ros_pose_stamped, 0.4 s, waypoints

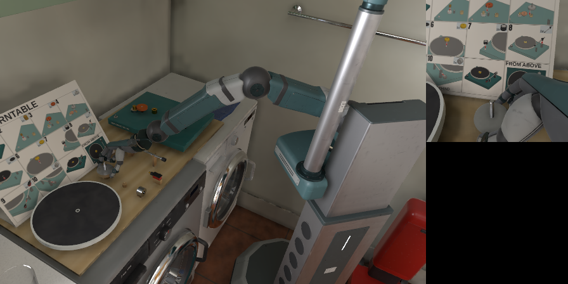R 212 785 897, -38 50 -78, 80 60 0, 33, tips 14 13 124, 15 79 126, 6 44 67. Base. Camera -662 705 1678, 75 -26 -60, -26 -96 9
pose: {position: {x: 0.2118, y: 0.7850, z: 0.8975}, orientation: {x: -0.424, y: -0.842, z: -0.149, w: 0.298}}
gripper: {position: 0.0333}
thumb: {thumb_x: 0.0145, thumb_y: 0.0134, thumb_z: 0.1244}
index: {index_x: 0.0154, index_y: 0.0793, index_z: 0.1255}
middle: {middle_x: 0.0064, middle_y: 0.0440, middle_z: 0.0669}
base: {forward: 0.0000, left: 0.0000, turn_left: 0.000}

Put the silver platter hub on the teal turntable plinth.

pose: {position: {x: 0.2579, y: 0.7565, z: 0.9515}, orientation: {x: -0.425, y: -0.841, z: -0.151, w: 0.298}}
gripper: {position: 0.0189}
thumb: {thumb_x: 0.0160, thumb_y: 0.0344, thumb_z: 0.1213}
index: {index_x: 0.0172, index_y: 0.0587, index_z: 0.1222}
middle: {middle_x: 0.0064, middle_y: 0.0440, middle_z: 0.0634}
base: {forward: -0.0001, left: 0.0000, turn_left: 0.000}
